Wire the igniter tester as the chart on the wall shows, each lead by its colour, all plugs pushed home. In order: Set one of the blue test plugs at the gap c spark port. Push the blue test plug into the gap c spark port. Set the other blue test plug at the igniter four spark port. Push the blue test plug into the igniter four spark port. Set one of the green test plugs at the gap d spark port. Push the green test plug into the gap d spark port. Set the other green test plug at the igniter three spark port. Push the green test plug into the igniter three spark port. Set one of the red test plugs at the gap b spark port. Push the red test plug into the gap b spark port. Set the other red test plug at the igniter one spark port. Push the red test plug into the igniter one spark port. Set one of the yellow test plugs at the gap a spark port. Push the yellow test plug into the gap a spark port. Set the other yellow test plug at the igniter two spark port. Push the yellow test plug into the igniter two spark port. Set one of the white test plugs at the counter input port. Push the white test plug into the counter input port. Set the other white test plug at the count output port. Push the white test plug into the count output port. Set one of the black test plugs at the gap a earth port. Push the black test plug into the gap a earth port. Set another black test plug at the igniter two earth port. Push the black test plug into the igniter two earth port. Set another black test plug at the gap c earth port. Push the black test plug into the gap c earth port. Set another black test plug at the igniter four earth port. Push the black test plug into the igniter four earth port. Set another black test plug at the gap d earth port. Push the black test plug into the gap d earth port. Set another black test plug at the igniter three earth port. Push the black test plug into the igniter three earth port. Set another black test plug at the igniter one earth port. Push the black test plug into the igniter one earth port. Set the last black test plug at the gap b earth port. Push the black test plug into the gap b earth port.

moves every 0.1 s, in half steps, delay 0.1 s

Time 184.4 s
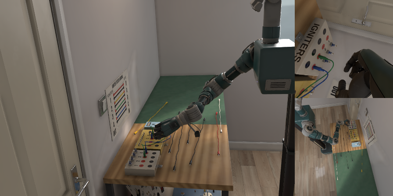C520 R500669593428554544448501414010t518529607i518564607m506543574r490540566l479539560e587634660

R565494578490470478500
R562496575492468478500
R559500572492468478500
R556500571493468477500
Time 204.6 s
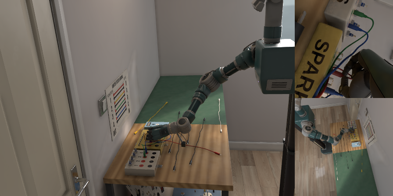C520 R483688621435535568427496432000t515539605i519553607m507545563r490542556l478541551e578627657

R511544500
R511546500
R511548500
hold
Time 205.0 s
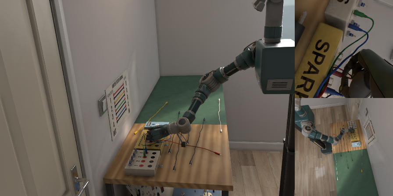C520 R483688621435535568427496432000t515539605i519553607m507545563r490542556l478541551e578627656

hold
hold
hold
R511538500r500501500
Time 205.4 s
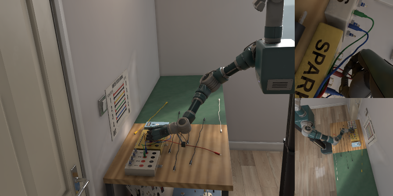C520 R483688621435535568427496432000t515539605i519553607m507545563r490542556l478541551e578627656

R511528500t504513493i503487492m500500502r500500501l500500501
R511518500t503503498i501498497m500499506r500497503l501498503
R510508498t502495501i499507500m499499509r500498505l501498505
R508498499t502492502i499509501m499499505r500498508l501498507
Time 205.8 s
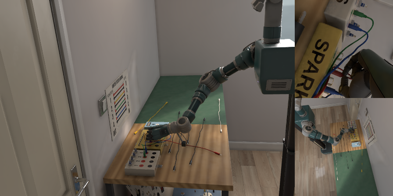C520 R483688622436536567427497432000t517538605i519556607m507543568r490540559l479540554e579627658

R506490498t501491502i499509501m500500502r500500507
R504482499t500496501m500500502
R505490496t500499500i500501500
R502506495503500501500m500500504l500500501
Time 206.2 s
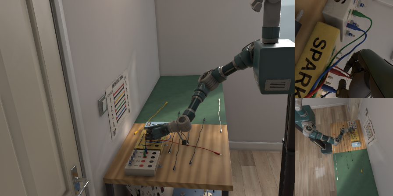C520 R484687621436537567427498432008t517531607i518564608m506543572r490540566l479539559e579626659

R499516496503500503500i500498500
R498522494504500505500
R500522494502500506500e496510478
R502514495
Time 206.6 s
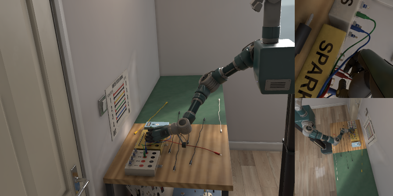C520 R483691621435533568427497432007t517531607i518563608m506543574r490540566l479539560e579628656

R501504497
hold
Rt500502500i500497500
Rt500505500i500495500
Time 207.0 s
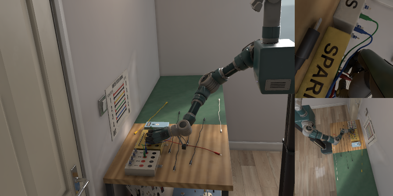C520 R483691621435533568427497432006t518531607i518562608m506543574r490540566l479539560e579628655

hold
Ri501495500
Rt500497499i501495500
Rt500498499i500499499
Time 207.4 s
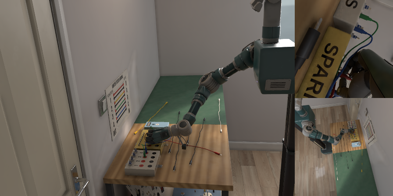C520 R483691621435533568427497432002t517533607i519556609m506543574r490540566l479539560e579628655

Rt501510494i502490494m500500498r500500499l500501499
Rt503521488i504483487m500500497r500500497l501500497
Rt504526483i505478482m500500497
Ri505477482m500500497r500500497l501500497
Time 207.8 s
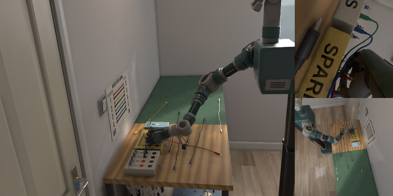C520 R483691621435533568427497432000t517536606i519555607m506543572r490540563l479539557e579628655

Rt504525483m500500497r500500497l501500497
Rm500500497
Rt504526482i506476481m500500497r500500497l500500498
Rt504526481m500500497r500500497l500500498
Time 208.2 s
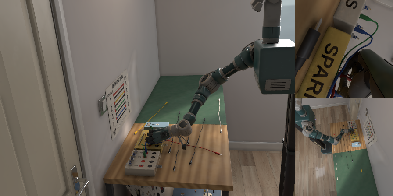C520 R483691621435533568427497432000t517536606i519555608m507543568r490540560l479539554e579628655

R499496498
R499492498i506475480m500500497r500501498l500501498
R499486498
R499482498
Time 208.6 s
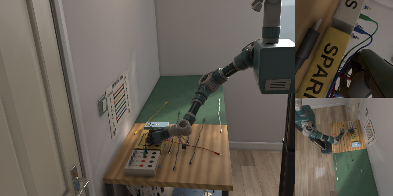C520 R483690621435533568427497432000t518536606i519555609m507543565r491541558l479540552e579628656

R501480497t504527480i506475479m500501498r499501499l500501499
R501480497
R503490497
Rr500501499l500501499
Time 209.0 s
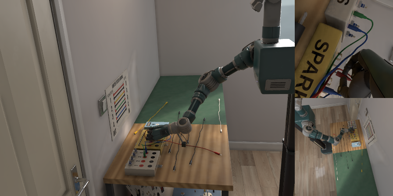C520 R483687621435533568427497432000t518537606i519555609m507544563r490542557l478541551e578626657

hold
hold
hold
hold
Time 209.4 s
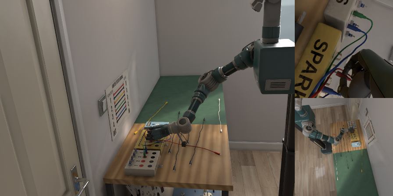C520 R483687621435533568427497432000t518537606i519555609m507544563r490542556l478542551e578626657

hold
R503502497513500506500
R504506492524500508500
R503506486519500506500
R500502483
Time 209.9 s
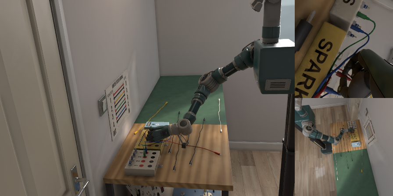C520 R483688620434523571427502431000t518537606i519555609m507544563r490542556l478542551e578628654

R498500484
R501500485
R510500492
R519498499
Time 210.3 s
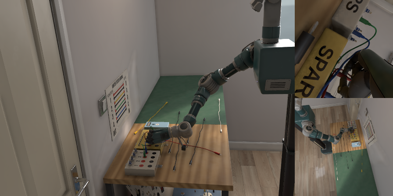C520 R484688617434523571427502432000t518537606i519555609m507544563r490542556l478542551e578629652

R522498509
R516498515
R502498512
R488498507
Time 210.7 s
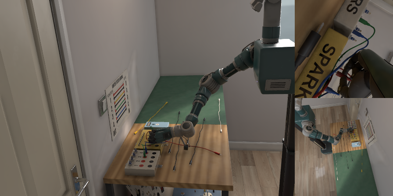C520 R487688620434523571427502432000t518537606i519555609m507544563r490542556l478542551e579629655

R484498502
R487500500
R496504500
R499506498
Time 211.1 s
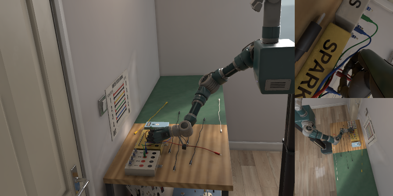C520 R483688621434523571427502432000t518537606i519555609m507544563r490542556l478542551e578628654

R503504497
hold
hold
hold
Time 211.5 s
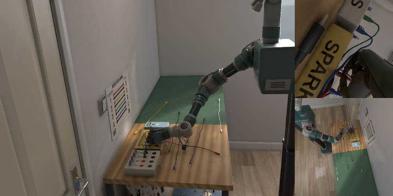C520 R484689621434523571427502432000t518537606i519555609m507544563r490542556l478542551e578629654

R501500497
hold
Rt504525483i506476481m500501500r500501500
Rt503523484i505477482
R501502497499500498500t503522485i505478483
R502504499496500495500t503522486i505479484
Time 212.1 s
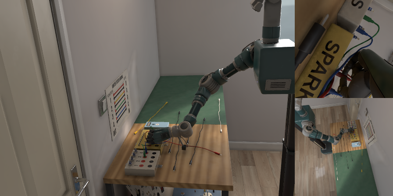C520 R484689621434523571427502432000t517537607i519555609m507545563r490543556l478542550e578629654

R502508499493500494500t503521486
R502510499492500495500t503521487i505479485
R502512499493500494500i505480485
R504512499493500494500t504520487
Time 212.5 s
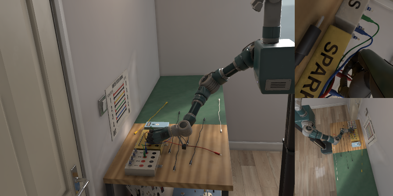C520 R483691621435530570427502431000t516537607i518555609m507545563r490543556l478542550e579628654

R502508499496500495500
hold
Ri505480486
hold
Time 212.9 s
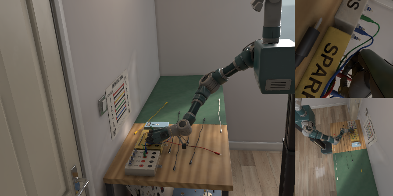C520 R483691621435532569427502431000t516537607i519555609m507545563r490543556l478542550e579628655

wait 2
R504500500t503518489i504482487m500499501l500500501e496494501
R504496500t502510494i502491493m500499505r500498504
R503494501t501500499i500502498m500499506r500496506l501498505
R504494499500502500500t501497500i500506499m500499509r500498505l501497508
R502488499497502499500t500496500i499506499
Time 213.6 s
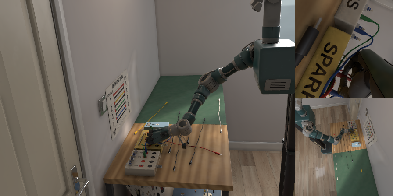C520 R484690621436533569427502432000t518536606i518558608m507544569r490540561l479540555e578627656

R499482498494500500500t500496500m500500505r500500502
R498480501494500500500t500498500i500501500r500500502
R498482501494500500500r500500502
Rt500501500r500500502
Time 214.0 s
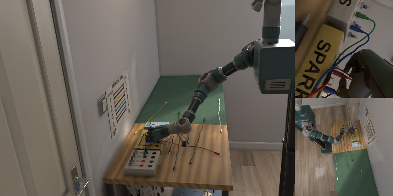C520 R483688621436535568427499432005t518532606i518562608m507544574r490540563l479539559e578625658

R500494500r500500502
Rr500500502
R501498497t500504500i500495500
hold
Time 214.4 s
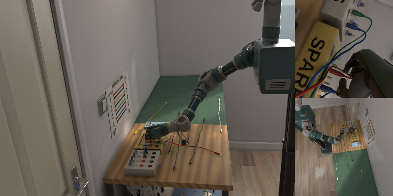C520 R483686621436536568427499432003t518534606i518560608m507544574r490540566l479539559e578625658

Ri500495500
Rt500502500i501495500
Ri501495500
Rt500497500i500499500
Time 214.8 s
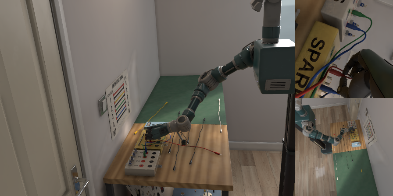C520 R483686621436536568427499432000t518537606i519555608m507544574r490540566l479539559e578625658

Rt501505497i501493496m500500499r500500499
Rt502513492i503487491m500500497r500500497l501501498
Rt502519489i504483488
Rm500500497r500500497l501500497
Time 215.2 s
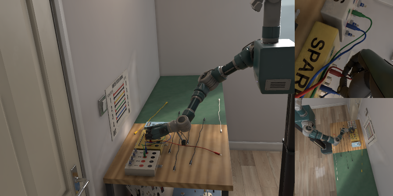C520 R483686621436536568427499432000t518538605i519552607m507544572r490540564l479539558e578625658

Rm500500497r500500497l500500498
Rm500500497r500500497l500500498
Rm500500497r500500497l500500498
Rm500500497r500500497l500501498
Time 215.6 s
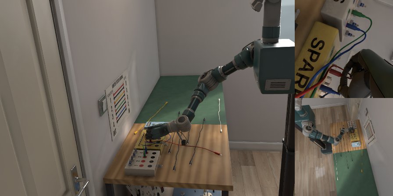C520 R483686621436536568427499432000t518538605i519552607m507544569r490540561l479539555e578625658

hold
R504502499m500500497r500501497l500501498
R504508499
R504514499
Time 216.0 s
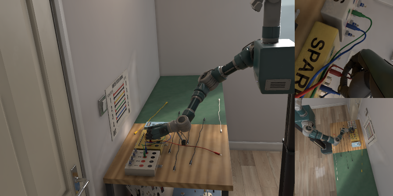C520 R483687621436536568427498432000t517538605i519552607m507544565r490540558l479541553e578625658

R504518499t503517490m500501498r499501499l500501499
R504524500
R506528500
R507530502r500502499
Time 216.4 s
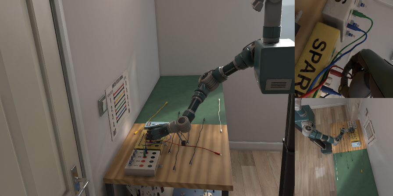C520 R483688621436535568427498432000t516538605i519553607m507545563r490541557l478542552e578626657

R509534501
R507530502
hold
hold
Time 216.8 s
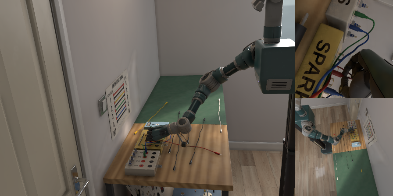C520 R483689621435535568427497432000t515539605i519553607m507545563r490543556l478542551e579627656

R507522502
R507514502t503511494i502490493m500499502r500499502l501499501
R504508500t503500499i500502498m499499506r500499504l501499504
R506502500t502492501i499510500m499497508r500497507l501498507
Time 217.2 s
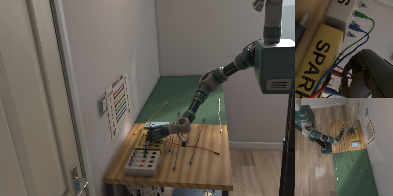C520 R483689621436536568427498432000t516538605i519554607m507544565r490542558l479541553e579627657

R511492494t502490502i498511501m500499508r500498508
R516478486t501490502i498510501m500499504r500499505l500500503
R519460478t500496501i499504501m500500502r500500502l500500502
R524450474m500501502r500500501e493478515
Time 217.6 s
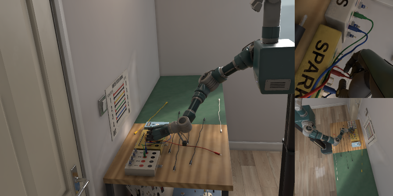C520 R485686620436536568427499432010t518528607i517565607m506542572r490540565l479540558e579626659

R527436471t500501500i500499500r500500501
R530428467
R532422465
R530426467
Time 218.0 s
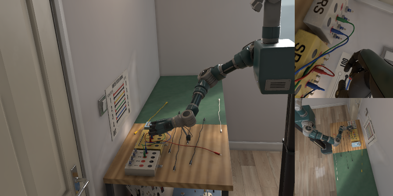C520 R492671613436536568427498432010t518529607i517565608m506543574r490540566l479539559e578620663

R520452480
R509482490
hold
hold
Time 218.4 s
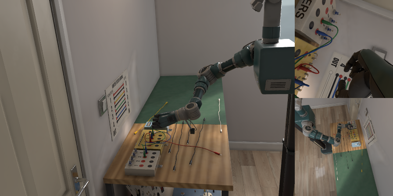C520 R494665610436536568427499432010t518529607i517565608m506543574r490540566l479539559e577619664

hold
hold
B500501505
B499506518
R501500497 B497513536
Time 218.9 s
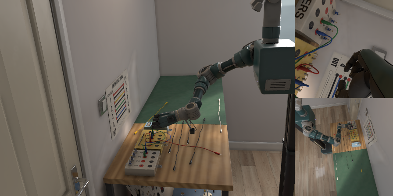C520 R494665609435536567427498431010t518529607i517565608m506543574r490540566l479539559e576619662

B495519553
B494523563
B494524566
B494522561
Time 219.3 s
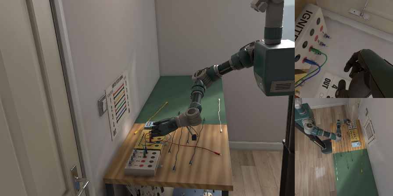C520 R491665577426536556439499421010t518529607i517565608m506543574r490540566l479539559e563619639

B495517550
B497511533
B499505514
hold
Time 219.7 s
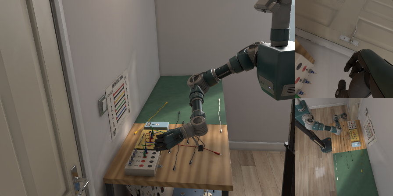C520 R494665549419536547450499414010t518529607i517565608m506543574r490540566l479539560e557619625

hold
hold
hold
hold
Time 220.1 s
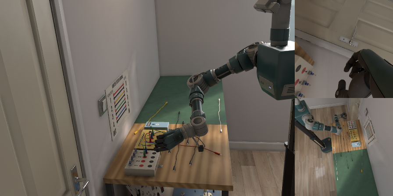C520 R493665551419536547449498414010t518529607i517565608m506543574r490540566l479539560e558619626

R503482497
R502466499
R502456499e500492511
R502460499e508508510
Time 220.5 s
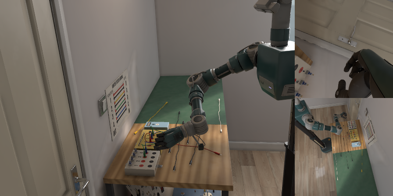C520 R493659551419536547450498414010t518529607i517565608m506543574r490540566l479539560e557617627

R502474499e509512507
hold
hold
hold
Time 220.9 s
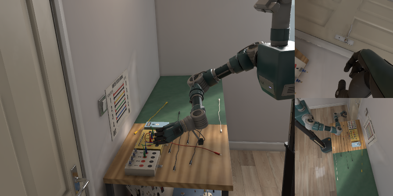C520 R493656551419536547450499414010t518529607i517565608m506543574r490540566l479539560e558619628

R505500496
R507498489494498500500
R507496474485496501500
R510492458475492501500e511522496
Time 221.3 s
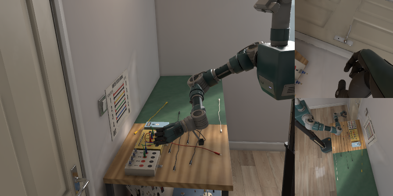C520 R494656548419538544451494413010t518529607i517565608m506543574r490540566l479539560e559620627

R515486443464488501500e517532494
R521478430452484499500e523538493
R526468422442482500500e529544491
R531460418435480498500e534550489
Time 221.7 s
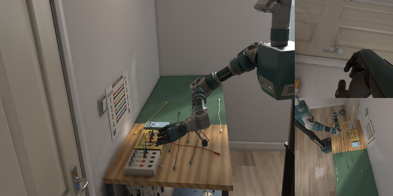C520 R498651532415550517461461416010t518529607i517565608m506543574r490540566l479539560e563627626

R534450419430478496500e543556488
R535440427426474496500e552562489
R537434439423474494500e560564488
R539434456425472494500e568566487
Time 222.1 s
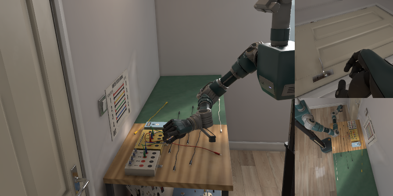C520 R504641518417552479471428437010t518529607i517565608m506543574r490540566l479539560e573639623

R538434475427472493500e579566488
R537444497433470491500e589564488
R536456516443470489500e598560487
R541470536454472491500e605556489
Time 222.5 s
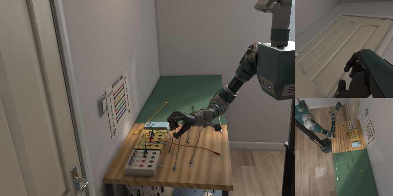C520 R512628514429538441475408471010t518529607i517565608m506543574r490540566l479539560e590652621

R544486554467476493500e612548492
R545506569482478492500e618540495
R546528579493482488500e621532493
R549556584506486481500e622524495
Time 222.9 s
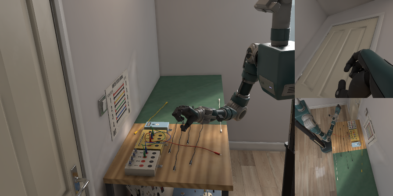C520 R523631530444534425470407481010t518529607i517565608m506543574r490540566l479539560e614660621

R550578588515488473500e618512496
R553600596523492464500e613502500
R556614605528498455500e608494504
R563620611532504448500e602488505
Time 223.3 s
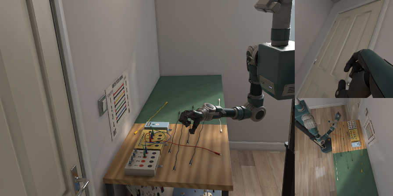C520 R535653551459559430447423465010t518529607i517565608m506543574r490540566l479539560e638661620

R571620616532508443500e596482505
R578614618534512442500e589478505
R582602617532516443500e581474504
R584588612531518446500e570474504
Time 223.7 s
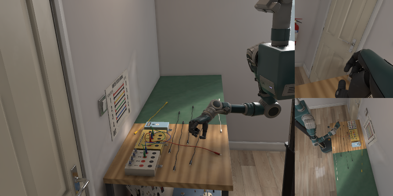C520 R552677577484585449418460459010t518529607i517565608m506543574r490540566l479539560e657657621

R582572604528518449500e559474504
R575556592524518457500e548478503
R565542576521518464500e539480502
R551530558515514473500e529484504
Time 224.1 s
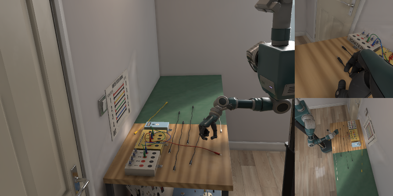C520 R567688595503593463406490466010t518529607i517565608m506543574r490540566l479539560e669652621

R535516536510510481500e517488504
R517508517507504489500e506496504
hold
R497500499
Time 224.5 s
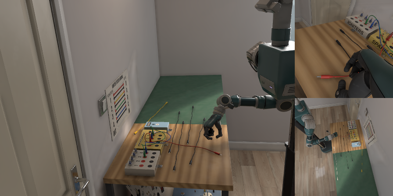C520 R572690600510594468404500470010t518529607i517565608m506543574r490540566l479539560e671650621

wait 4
R499500496
hold
hold
R501514485500486500500e490496531
